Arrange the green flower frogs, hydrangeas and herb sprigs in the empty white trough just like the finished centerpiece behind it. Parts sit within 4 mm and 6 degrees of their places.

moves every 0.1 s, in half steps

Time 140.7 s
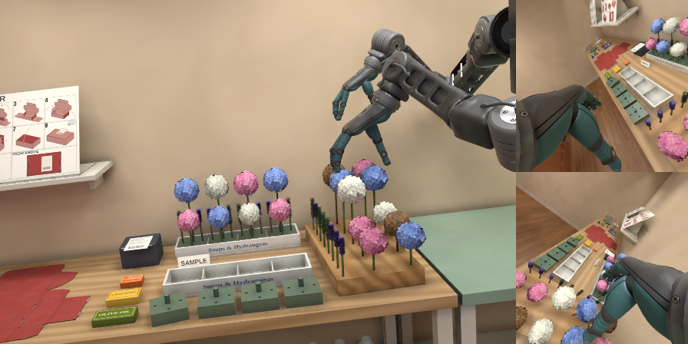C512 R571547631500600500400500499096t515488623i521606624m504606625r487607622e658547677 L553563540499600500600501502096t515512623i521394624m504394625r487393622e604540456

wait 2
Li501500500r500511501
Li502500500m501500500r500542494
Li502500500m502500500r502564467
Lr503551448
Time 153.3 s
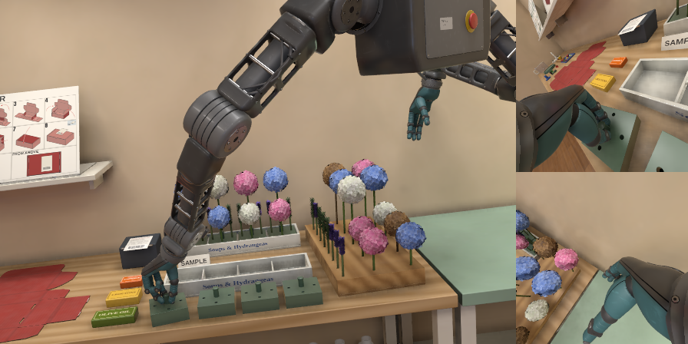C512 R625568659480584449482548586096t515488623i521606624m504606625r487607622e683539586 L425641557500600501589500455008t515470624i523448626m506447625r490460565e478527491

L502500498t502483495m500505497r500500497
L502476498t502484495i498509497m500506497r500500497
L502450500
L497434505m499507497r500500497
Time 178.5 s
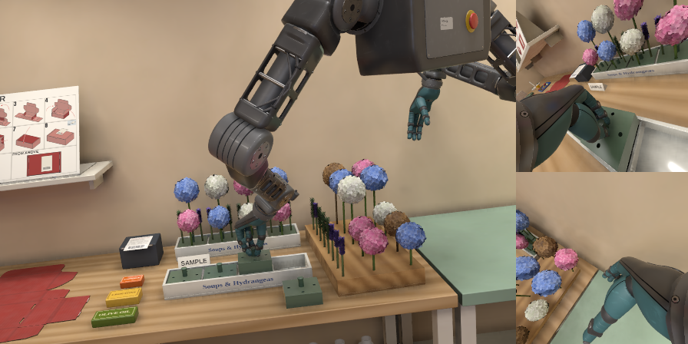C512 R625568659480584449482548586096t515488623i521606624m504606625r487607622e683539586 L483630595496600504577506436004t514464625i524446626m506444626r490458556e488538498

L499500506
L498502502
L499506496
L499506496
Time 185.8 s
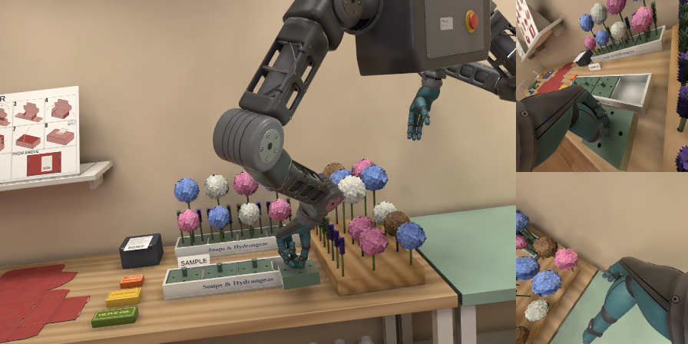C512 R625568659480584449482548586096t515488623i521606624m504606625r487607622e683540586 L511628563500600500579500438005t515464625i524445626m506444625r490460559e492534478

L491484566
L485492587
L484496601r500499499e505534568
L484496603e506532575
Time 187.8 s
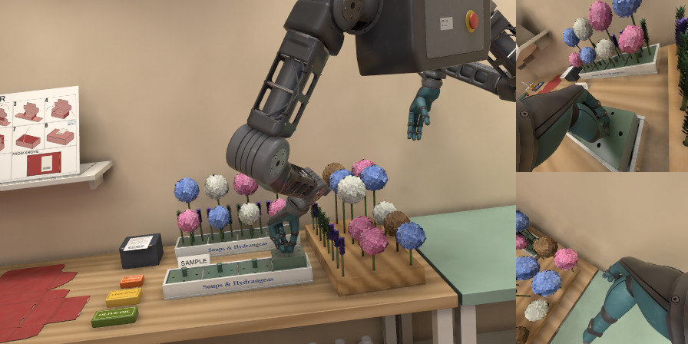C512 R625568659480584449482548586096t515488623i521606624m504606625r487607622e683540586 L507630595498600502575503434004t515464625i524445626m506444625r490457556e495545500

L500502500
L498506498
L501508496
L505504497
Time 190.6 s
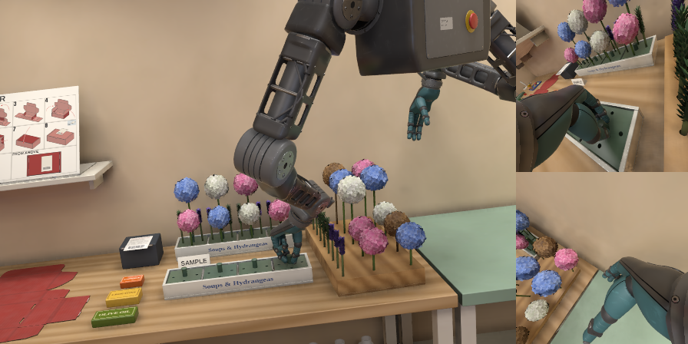C512 R625568659480584449482548586096t515488623i521606624m504606625r487607622e683539586 L508638595498600503575503434010t515467625i524442625m507442625r490457556e499547501

Lt500512499i500488499m500487499r500501505
Lt500512499i500492500m500491500r500503506
Lt500509499m500497500r500502506
Lr500501505
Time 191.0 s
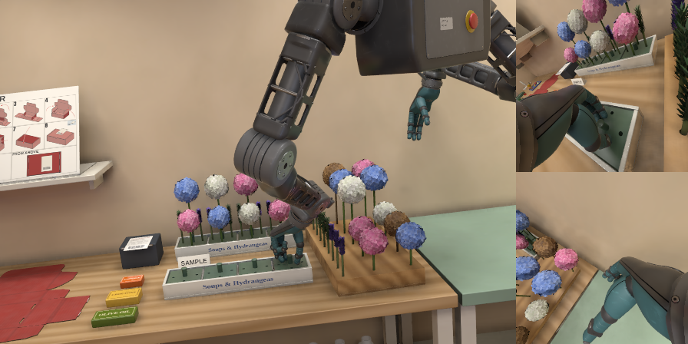C512 R625568659480584449482548586096t515488623i521606624m504606625r487607622e683540586 L508639595498600503575503434031t515477623i524432625m507431625r490460562e499547501

Lm500501500
Lt500501501
Lt501500501r500500501
Lt501499501
Lt501498501
Lt501498501
Lt501497501
hold
Lt501497500
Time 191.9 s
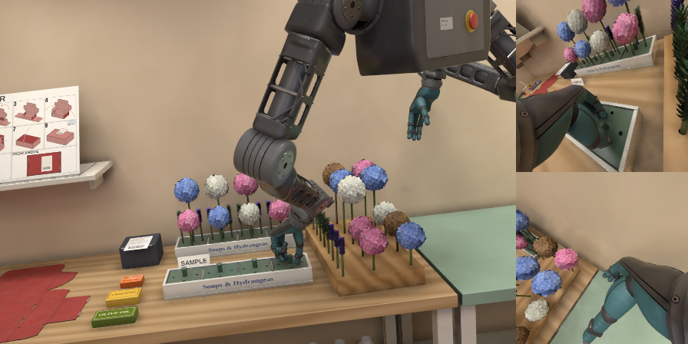C512 R625568659480584449482548586096t515488623i521606624m504606625r487607622e683539586 L508638594498600502575503434031t515477625i524432625m507432625r490460566e499547501

L500490500t501496500e492496500
L500466500e483490493
L509446504t500498499e484488491
L525438509500500500500
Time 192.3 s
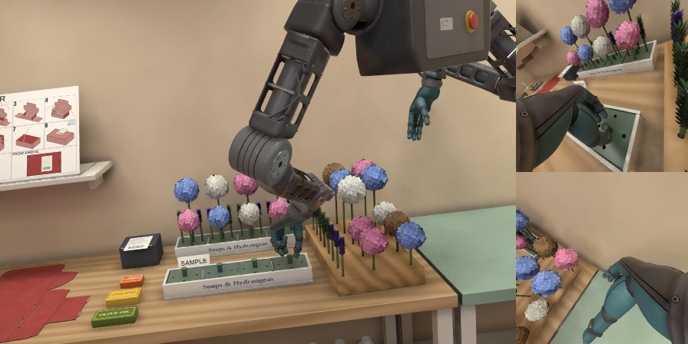C512 R625568659480584449482548586096t515488623i521606624m504606625r487607622e683540586 L509632594498600503575503434027t516474625i524432625m507432625r490460566e496545500

L546430517498502500500
L561422522498504500500t499501500
L573418525
L577418525498502498500e517514528
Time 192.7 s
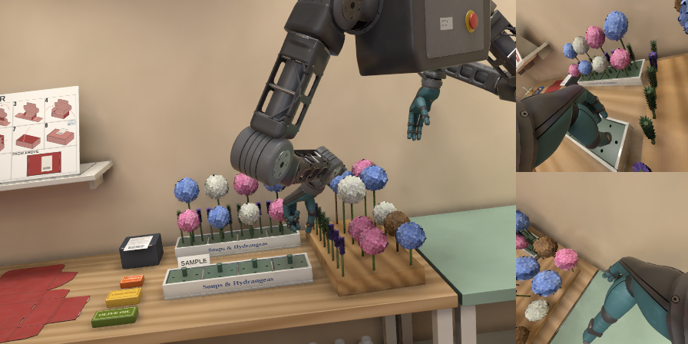C512 R625568659480584449482548586096t515488623i521606624m504606625r487607622e683540586 L521616599498600502574502432027t515474624i524432625m507432625r490460566e498546502

L575422525498504498500e518514534
L565430523e521516537
L554454517498502500500
L537484511
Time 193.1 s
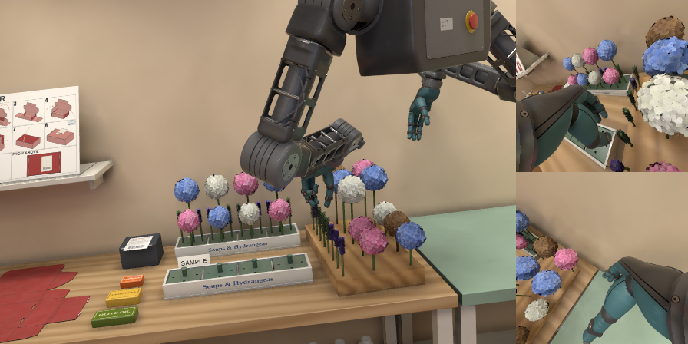C512 R625568659480584449482548586096t515488623i521606624m504606625r487607622e683540586 L535602603499600501572501431028t515474624i524432625m507432625r490460566e502550509

L519502506
hold
hold
hold
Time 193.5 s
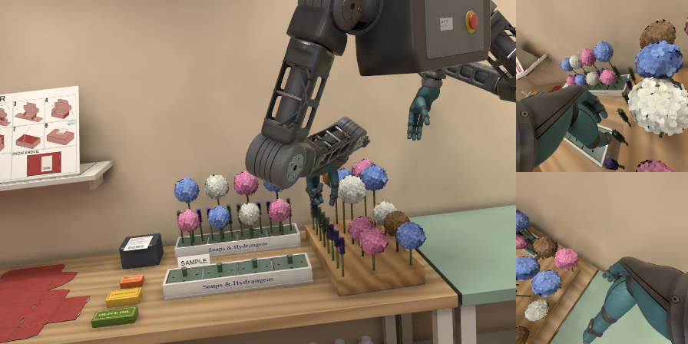C512 R625568659480584449482548586096t515488623i521606624m504606625r487607622e683540586 L538602604500600501572501431028t515474624i524432625m507432625r490460566e504551510

L498524500
L496546499500502500500
L496556499
L496554501
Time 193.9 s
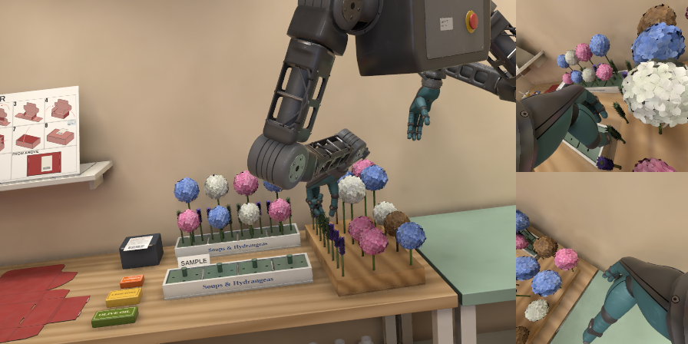C512 R625568659480584449482548586096t515488623i521606624m504606625r487607622e683540586 L537611604499600500572501430028t515474624i524432625m507432625r490460566e505551509

L500550500e505500503
L500542498e503500505
L498524500
hold
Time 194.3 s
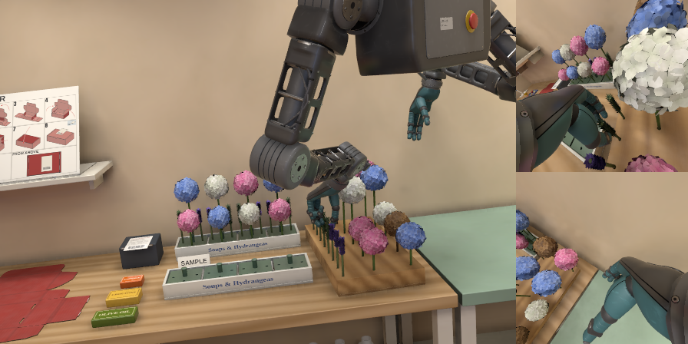C512 R625568659480584449482548586096t515488623i521606624m504606625r487607622e683539586 L537618604499600501572501430028t515474624i524432625m507432625r490460566e506551510

L500500502
hold
L500500500t500495500i500505500m500505500
hold
Li500505500m500505500
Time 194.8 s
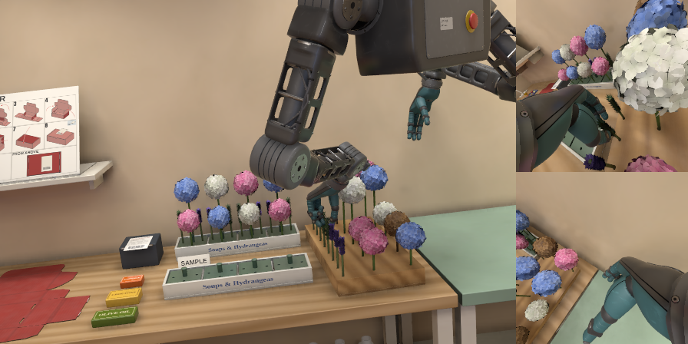C512 R625568659480584449482548586096t515488623i521606624m504606625r487607622e683539586 L537618604500600501572501430019t515470624i524436625m507436625r490460566e506551510

Lt500496500i500506500m500505500
Lt500496500i500505500m500505500
Lt500501500i500506500m500505500
Li500506500m500505500
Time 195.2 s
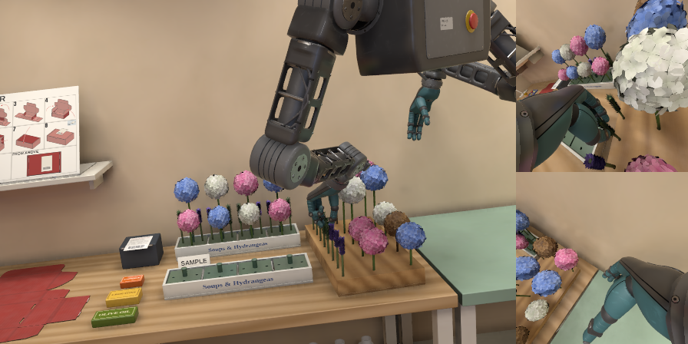C512 R625568659480584449482548586096t515488623i521606624m504606625r487607622e683539586 L537618604500600501572501430012t514469625i524442626m507442625r490460566e506551510

Li500506500m500505500
Li499506500m500505500
Li499501499m500505500
Lt501495499i499502499m500500499
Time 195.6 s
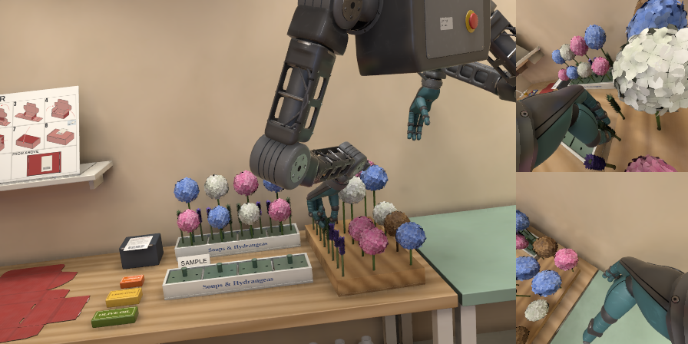C512 R625568659480584449482548586096t515488623i521606624m504606625r487607622e683539586 L537618604500600501572501430010t514472625i524447626m507447626r490460566e506551510

Lr500499498
L500496500
L500478500r500499498
L500460500r500500498
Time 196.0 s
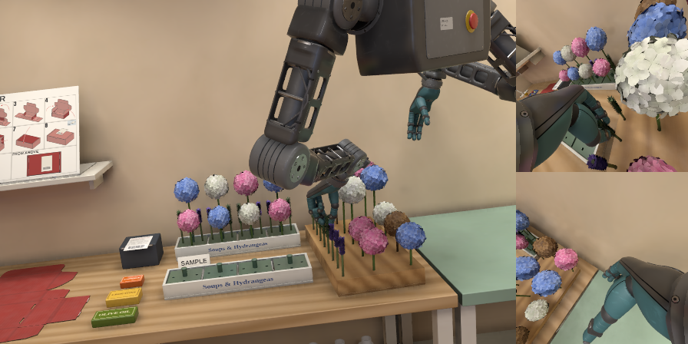C512 R625568659480584449482548586096t515488623i521606624m504606625r487607622e683540586 L537615604500600501572501430009t515469624i524446626m507445625r490459564e506551510

L500448500
L498444500
L492450500
L484462501e480490500
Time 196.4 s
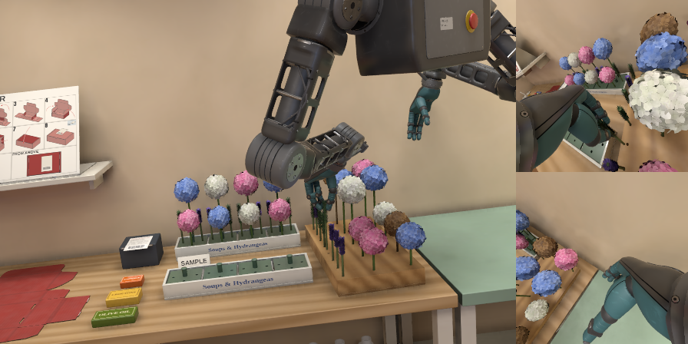C512 R625568659480584449482548586096t515488623i521606624m504606625r487607622e683539586 L536604604500600501572501430009t515469624i524446626m507445625r490459562e504550509

L473470501
L470478498
L480488498t499497499
L492496500
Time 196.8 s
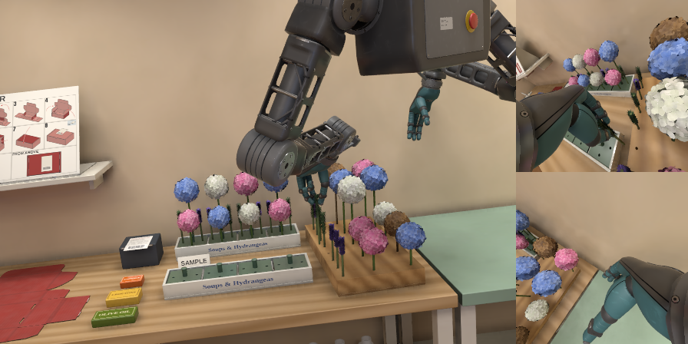C512 R625568659480584449482548586096t515488623i521606624m504606625r487607622e683539586 L531600604500600501572501430009t514469624i524446626m507445625r490459562e500548508

hold
hold
L466496497
L428494494502500498500
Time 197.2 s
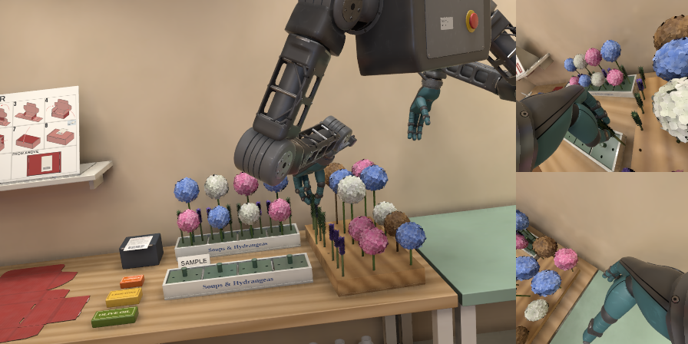C512 R625568659481584449482548586096t515488623i521606624m504606625r487607622e683539586 L526600604500600501572501430009t514469624i524446626m507445625r490459562e498547507

L402492493
L396494492e445458467
L391496493502500498500e447454469
L387496494e453454468
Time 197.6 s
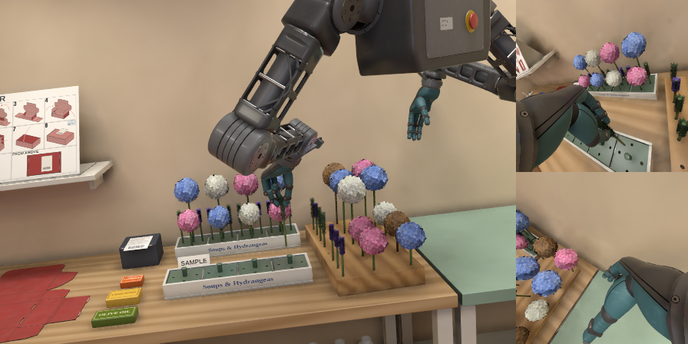C512 R625568659480584449482548586096t515488623i521606624m504606625r487607622e683540586 L503599602501600502572501430009t514469624i524446626m507445625r490459562e487539500

L389496492e459456471
L389494494502500500500e462456474
L389494494
L389494494502500498500
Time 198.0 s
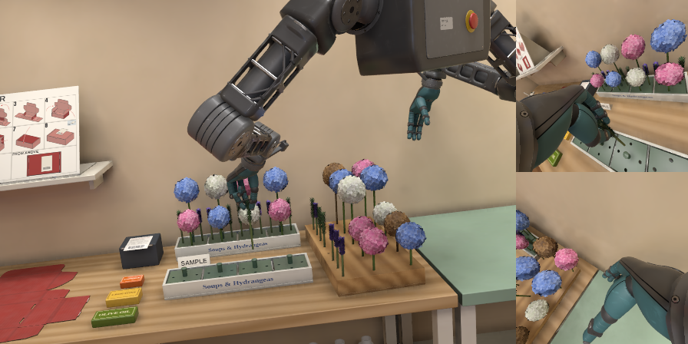C512 R625568659480584449482548586096t515488623i521606624m504606625r487607622e683539586 L480598601501600503572502430009t514469624i524446626m507445625r490459562e479529494

L391492497
L389490496
L391494495502498498500
L389498492
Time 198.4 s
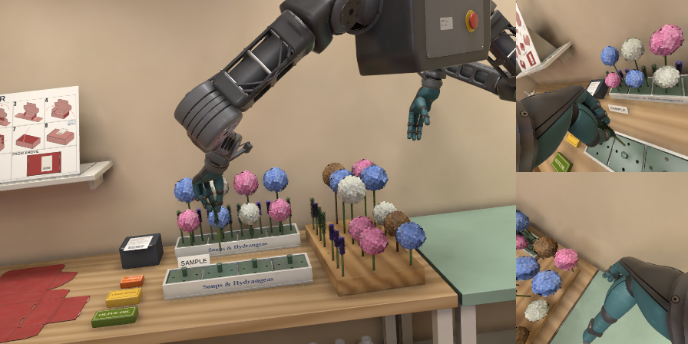C512 R625568659480584449482548586096t515488623i521606624m504606625r487607622e683539586 L459596600502600504572501430009t514469624i524446626m507445625r490459562e474522492

L390506488e481474504
L393514487502500500500
L403518483
L420520484
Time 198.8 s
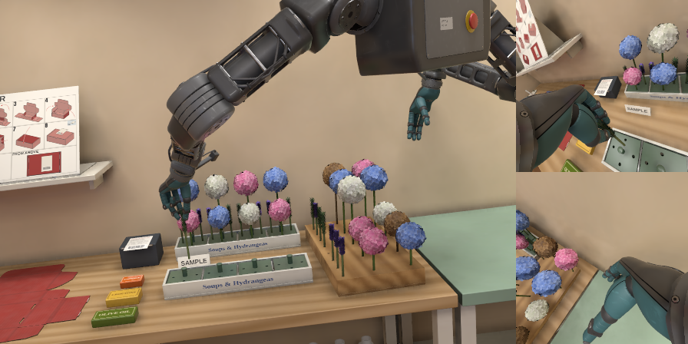C512 R625568659480584449482548586096t515488623i521606624m504606625r487607622e683540586 L436598597503600505572502431009t514469624i524446626m507445625r490459562e471518494

L445524491502500500500
L468528496
L488520498500500500500
hold
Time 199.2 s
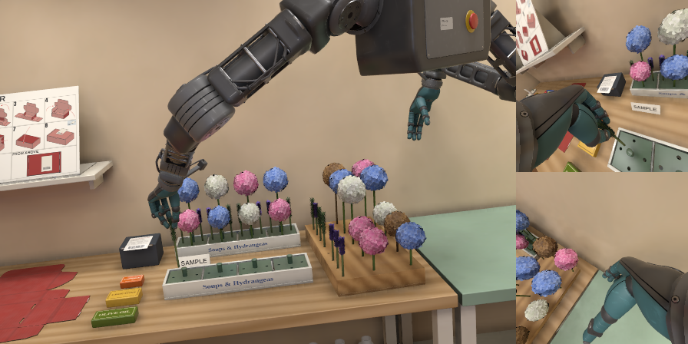C512 R625568659480584449482548586096t515488623i521606624m504606625r487607622e683539586 L428603596503600506572502430009t514469624i524446626m507445625r490459562e471519496

L500500500
hold
hold
hold
L488504489
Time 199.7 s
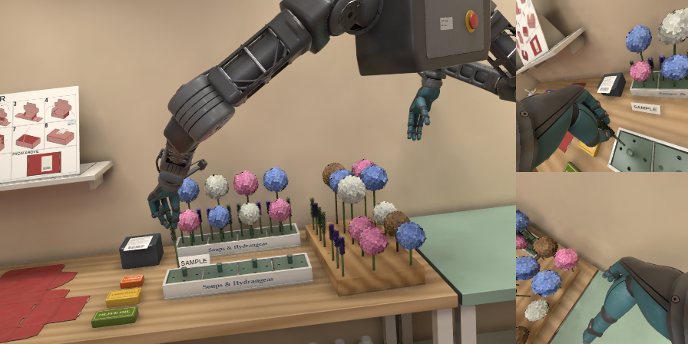C512 R625568659480584449482548586096t515488623i521606624m504606625r487607622e683539586 L428603596503600506572502430009t514469624i524446626m507445625r490459562e471519496

L480510480
L481516482
L491520494
L495522503
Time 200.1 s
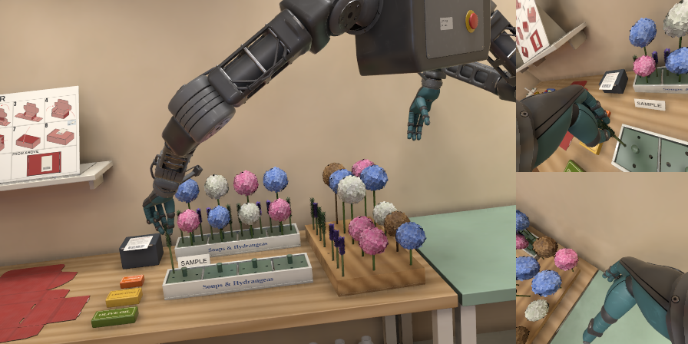C512 R625568659480584449482548586096t515488623i521606624m504606625r487607622e683539586 L425607593503600506572502430009t514469624i524446626m507445625r490459562e471520496

L493520503
L496520501
L498520500
L500514500
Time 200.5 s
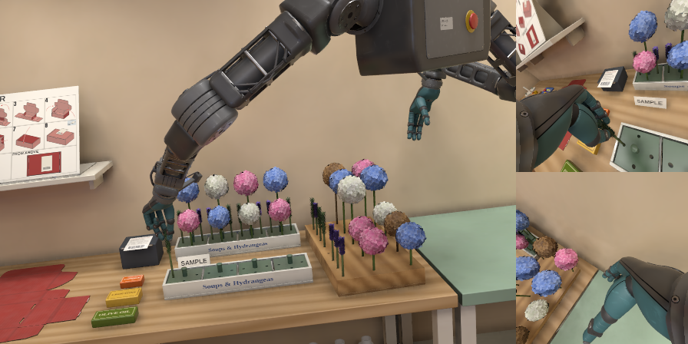C512 R625568659480584449482548586096t515488623i521606624m504606625r487607622e683539586 L424611593503600506572502430009t514469624i524446626m507445625r490459562e472522499

hold
Lt501498500m499501500
L500500500
L500502500
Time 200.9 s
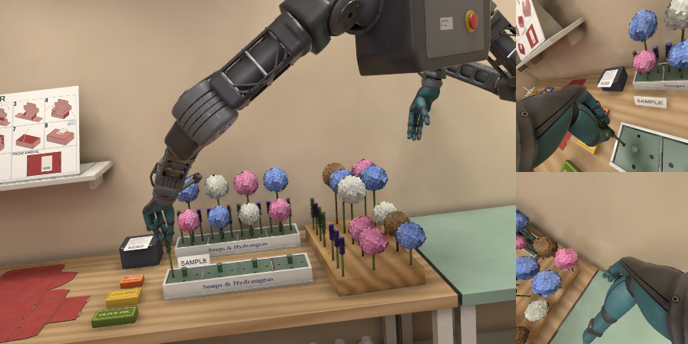C512 R625568659480584449482548586096t515488623i521606624m504606625r487607622e683539586 L424611593503600506572502430009t514469624i524446626m506445625r490459562e472522499

L498512500
L498524502502500498500
L498530502
L496528499502500500500
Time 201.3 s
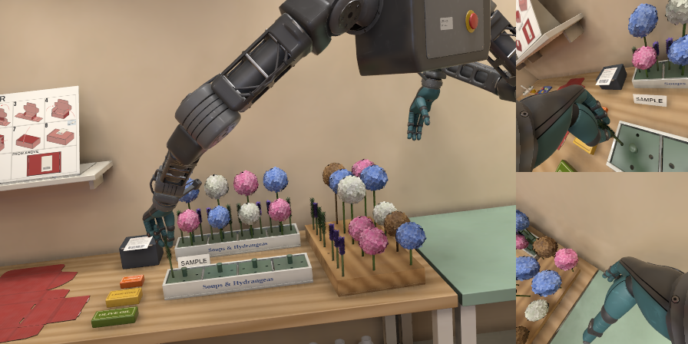C512 R625568659480584449482548586096t515488623i521606624m504606625r487607622e683540586 L423616593504600507572502430008t515469624i524446626m506445625r490459562e473524501

L498518500
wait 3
Lt500498500
Lt500499500i500501500
Lt500501500i500499500m500499500
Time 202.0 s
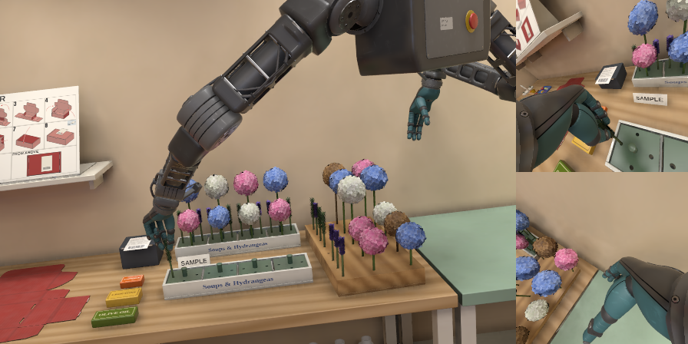C512 R625568659480584449482548586096t515488623i521606624m504606625r487607622e683539586 L423618593503600507572503431009t514469624i524446626m506445625r490459562e474525502

Lt500503500i500496500m500496500
Lt500506500i500494500m500494500
Lt500508500i500486500m500488500r500500502
Lt501503500i500489500r500500503
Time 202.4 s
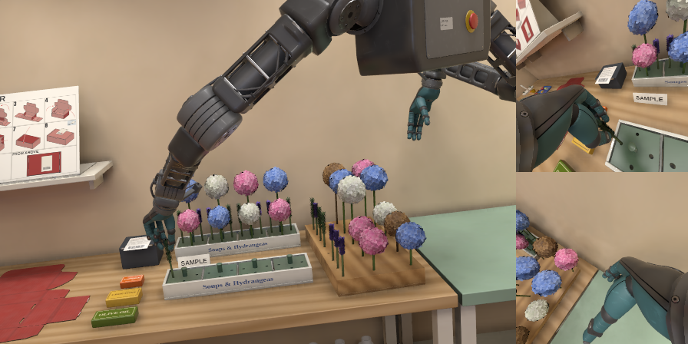C512 R625568659480584449482548586096t515488623i521606624m504606625r487607622e683540586 L423618593503600507572502431017t514473625i524442626m506441625r490459562e474525502

hold
hold
Lt500499500r500500501
L500496500m501500500
L498476498
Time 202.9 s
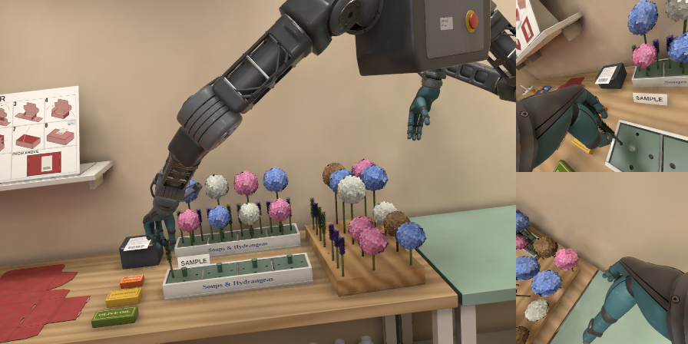C512 R625568659480584449482548586096t515488623i521606624m504606625r487607622e683539586 L423618593503600507572503431028t515475624i524432626m506432625r490459566e474525502

L501456496
L513456498
L533468500500502500500e493482472
L561472502
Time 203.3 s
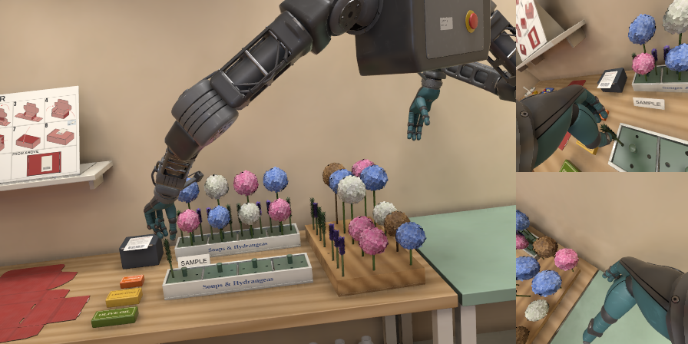C512 R625568659480584449482548586096t515488623i521606624m504606625r487607622e683540586 L426610593503600507572503430028t515475624i524432626m507432625r490459566e472521497

L579468503498504502500
L595470503
L601472504498504500500
L604480500498504500500
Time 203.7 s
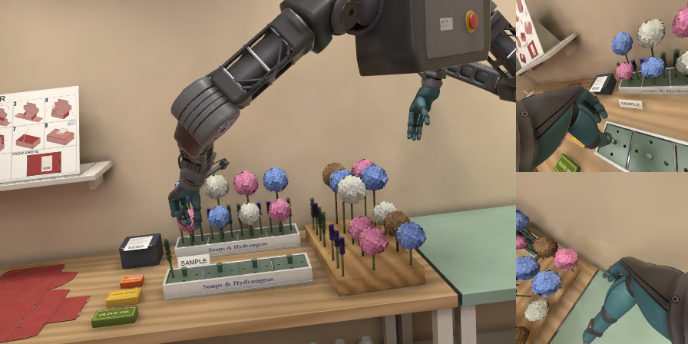C512 R625568659480584449482548586096t515488623i521606624m504606625r487607622e683540586 L445603593502600506570502429028t515475624i524432626m507432625r490459566e474520489

L606488499
L609496495498504502500
L609500495
L607500497498504500500e517518495
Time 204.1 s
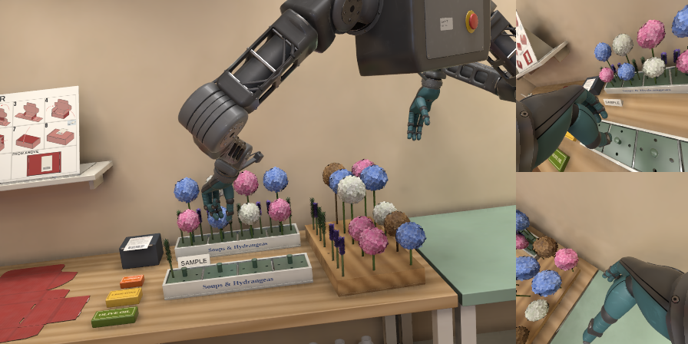C512 R625568659480584449482548586096t515488623i521606624m504606625r487607622e683540586 L465601593501600505568503427028t515475624i524432626m507432625r490459566e478524486

L607500495498504500500e516520499
L605498494498504502500e522526502
L609498495e526532505
L609496497498504500500
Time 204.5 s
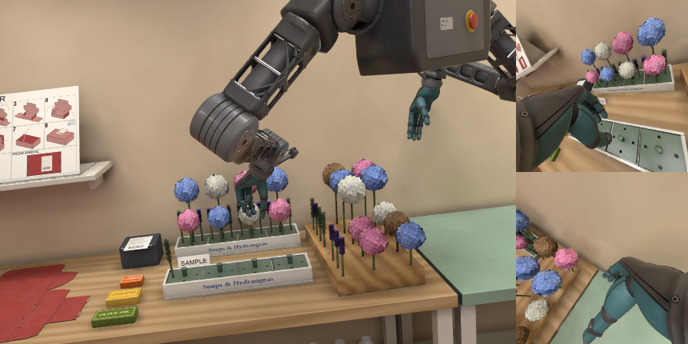C512 R625568659481584449482548586096t515488623i521606624m504606625r487607622e683539586 L488601592501600504567502425028t515475624i524432626m507432625r490459566e482529486

L607496497498504500500
L607494497498504502500
L606494499498504502500
L606496499
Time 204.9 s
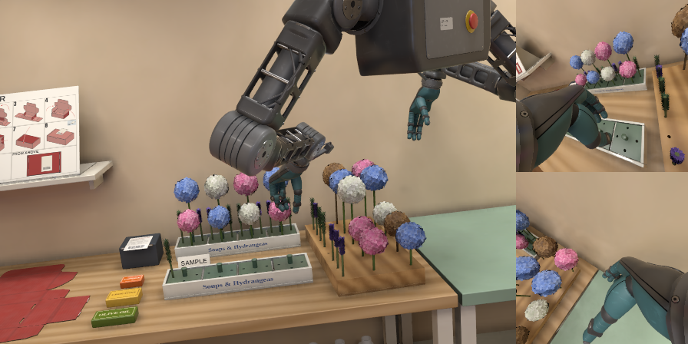C512 R625568659481584449482548586096t515488623i521606624m504606625r487607622e683540586 L514600591500600502564502424028t515475624i524432626m507432625r490459566e490538489

L604496498498504500500
L595496496498504502500e542534523
L578498497e537528521
L553510498500502500500
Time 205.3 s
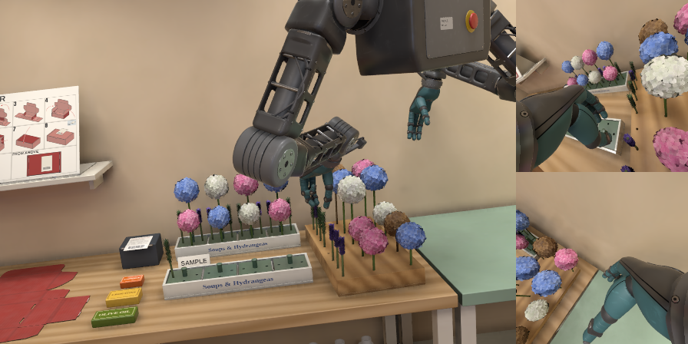C512 R625568659481584449482548586096t515488623i521606624m504606625r487607622e683539586 L534599590499600501563501422028t515475624i524432626m507432625r490459566e500546493

L531520500
L512514500
L504504501
hold
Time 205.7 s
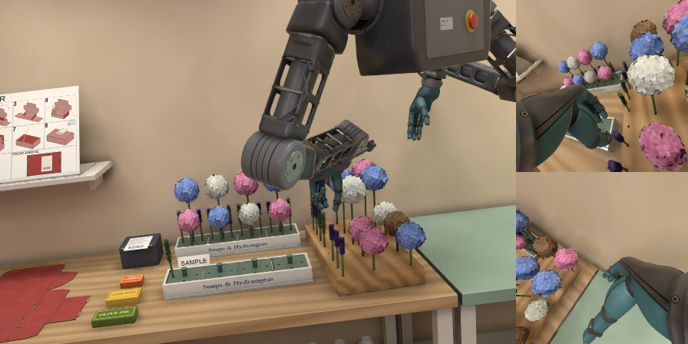C512 R625568659480584449482548586096t515488623i521606624m504606625r487607622e683539586 L539602590499600501562501422028t515475624i524432626m507432625r490459566e503547494

hold
L498524500498500500500
L498546500
L498556500
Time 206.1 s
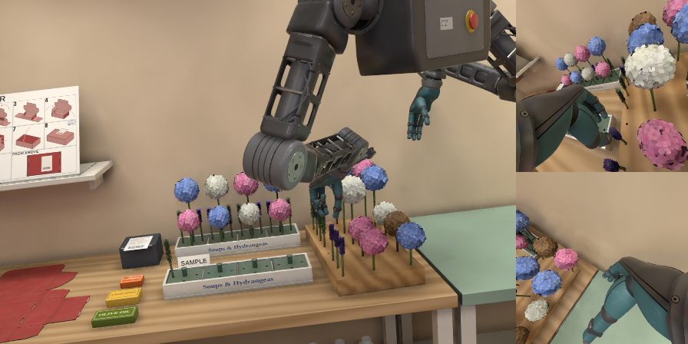C512 R625568659480584449482548586096t515488623i521606624m504606625r487607622e683539586 L538608590500600500562500422028t515475624i524432626m507432625r490459566e503548494

L498554500
L498550500e505504507
L500542500
L500526500
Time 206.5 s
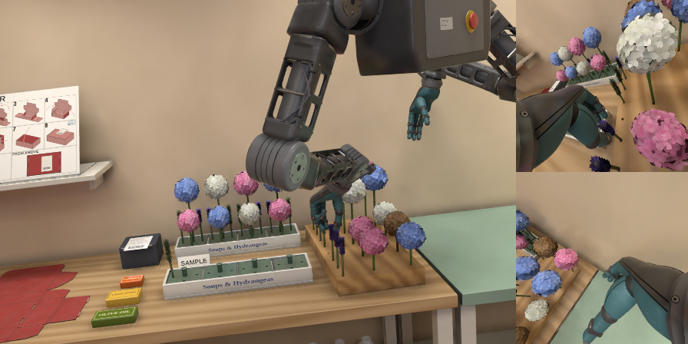C512 R625568659480584449482548586096t515488623i521606624m504606625r487607622e683540586 L538617590499600500562501422028t515475624i524432626m507432625r490459566e505549495

hold
hold
hold
Lt500495500i500506500m500504501
hold
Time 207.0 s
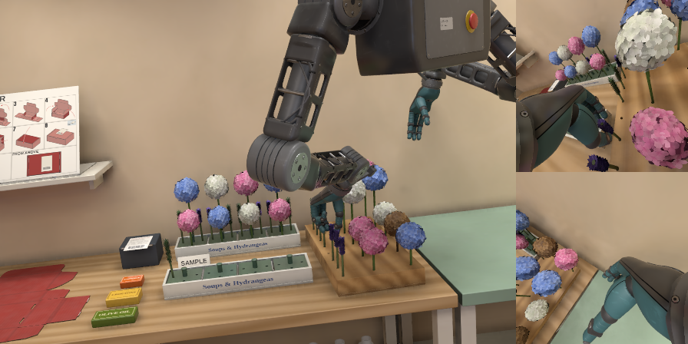C512 R625568659480584449482548586096t515488623i521606624m504606625r487607622e683540586 L538619590500600500562501422028t515475624i524432626m507432625r490459566e505549495

Lt500495500i500507500m500505500
Lt500495500i500507500m500506500
Lt500495500i500507500m500506500
Lt500495500i500507500m500506500
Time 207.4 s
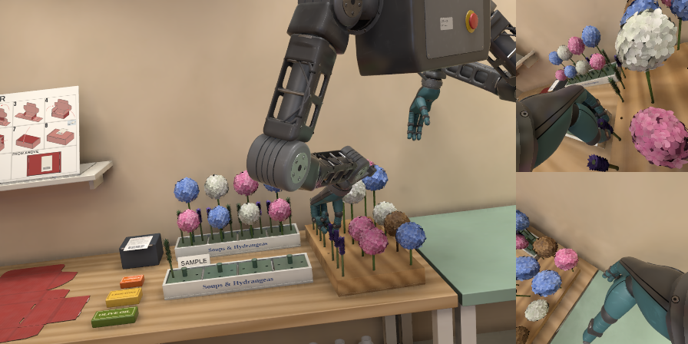C512 R625568659480584449482548586096t515488623i521606624m504606625r487607622e683540586 L538619590500600500562500422012t515468625i524442626m507440626r490459566e505549495

Lt500501499i500504499m500506499
Li499502499m500506500
Lm500506500
Lt501494499i499503499m499500499
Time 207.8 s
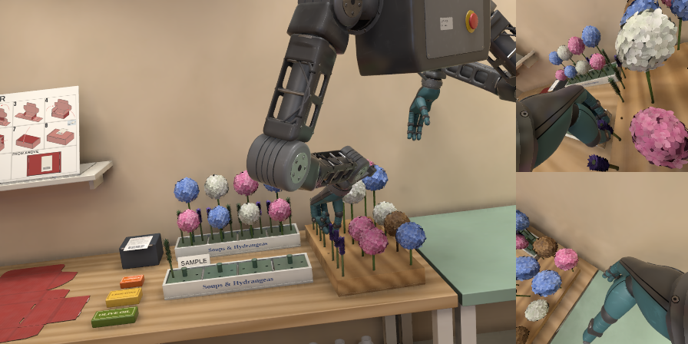C512 R625568659480584449482548586096t515488623i521606624m504606625r487607622e683540586 L538619590500600500562501422010t515470624i524444626m507447626r490459566e505549495

L500488500i500504499r500500498
L500468500
L500452500t500496499r500500498
L500444500m500501500r500500498
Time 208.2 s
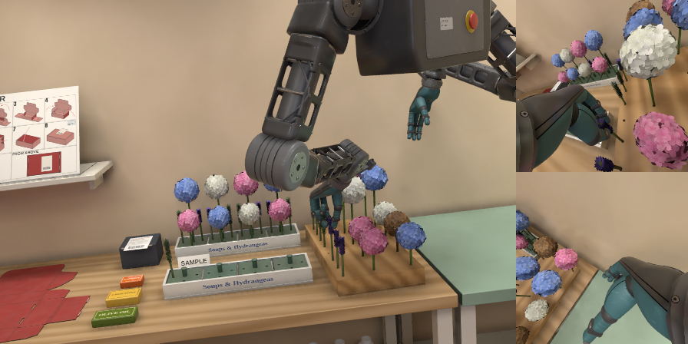C512 R625568659480584449482548586096t515488623i521606624m504606625r487607622e683540586 L538613590500600501562501422008t515468624i525445626m506445625r490459564e504548494

L496446501e485494501
L487456502
L478466500
L469474500
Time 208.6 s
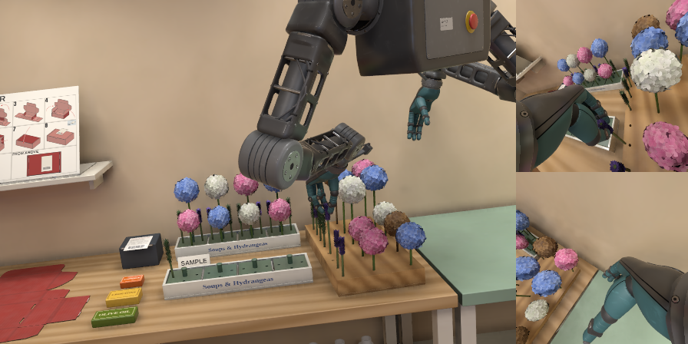C512 R625568659480584449482548586096t515488623i521606624m504606625r487607622e683540586 L536603590500600501562501422008t515468624i524445626m506445625r490459562e501546493

L471482500
hold
hold
hold
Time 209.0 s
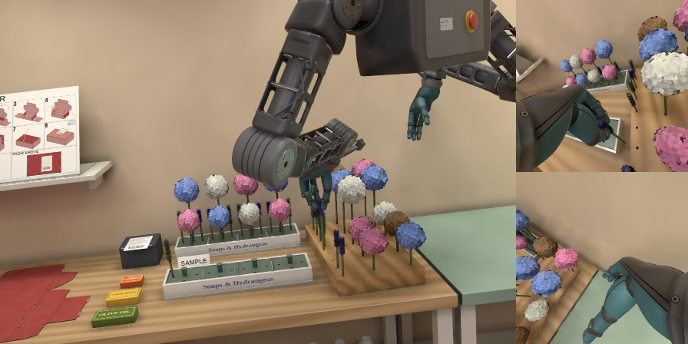C512 R625568659480584449482548586096t515488623i521606624m504606625r487607622e683540586 L532600590500600500562501422008t515468624i524445626m506445625r490459562e498545493

hold
L465496501500498500500
L426492502
L399492505500496500500
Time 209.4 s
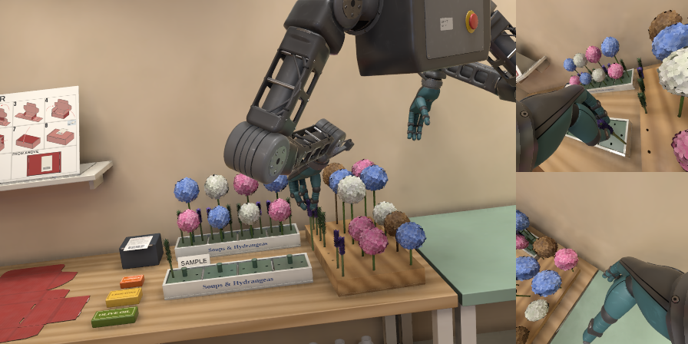C512 R625568659480584449482548586096t515488623i521606624m504606625r487607622e683540586 L522599590500600500563500422008t515468624i524445626m506445625r490459562e495542491

L393494505500496500500e450456486
L389494507502496500500e452454486
L387494506502496500500e456456485
L389496505500494500500e463460489
